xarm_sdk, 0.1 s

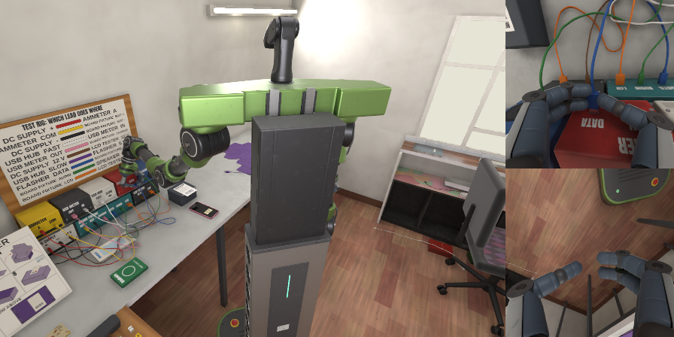R 317 -384 929, 0 0 -100, 11 99 0, 19, tips 0 -19 130, 12 18 130, -12 18 130. L 593 573 941, 7 -14 -99, -54 83 -16, 8, tips 0 18 127, 12 -6 130, -12 -9 131. Base. Camera -712 260 1757, 84 -21 -50, -23 -97 2
right.set_servo_cartesian([317.4, -384.5, 928.8, 179.9, -0.1, 173.7])
right.set_gripper_position(130)
right.move_thumb(0.0, -18.6, 129.5)
right.move_index(11.5, 17.5, 130.2)
right.move_middle(-11.5, 17.9, 130.2)
left.set_servo_cartesian([592.7, 573.4, 941.1, -171.0, -0.8, -147.3])
left.set_gripper_position(53)
left.move_thumb(0.0, 17.7, 127.3)
left.move_index(11.5, -5.9, 130.2)
left.move_middle(-11.5, -8.6, 131.2)
base.move(0.0, 0.0, 0.0)

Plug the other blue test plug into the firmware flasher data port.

right.set_servo_cartesian([317.5, -384.3, 928.9, 179.9, -0.2, 173.7])
right.set_gripper_position(132)
right.move_thumb(0.0, -18.6, 129.6)
right.move_index(11.5, 17.4, 130.3)
right.move_middle(-11.5, 17.8, 130.3)
left.set_servo_cartesian([595.7, 575.6, 942.3, -167.0, -0.8, -147.4])
left.set_gripper_position(0)
left.move_thumb(0.0, 10.0, 123.4)
left.move_index(11.5, 0.5, 126.6)
left.move_middle(-11.5, 0.4, 125.9)
base.move(0.1, 0.1, 0.0)
